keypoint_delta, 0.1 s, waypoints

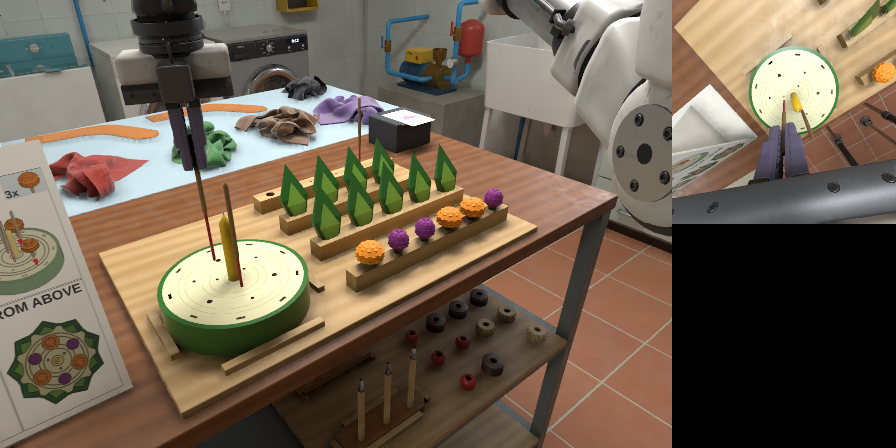R -172 200 517, 0 100 1, 97 0 22, 5. Base. Camera 1273, -2 50 87, 100 3 0

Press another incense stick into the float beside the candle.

R500513500505501500495501498 B499500500
